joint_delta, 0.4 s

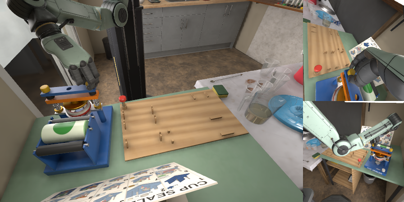R joints 69 25 87 38 -105 -73, 387 -448 1032, 0 0 -100, 96 28 0, 19, tips 19 37 148, 31 76 150, 8 74 150, -13 49 79. Torso joints 807. Camera 851 -519 1328, -57 44 -69, 62 79 -1

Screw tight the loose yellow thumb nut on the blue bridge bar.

R478404647384639810483t501511497i499494498m500494498r500500495
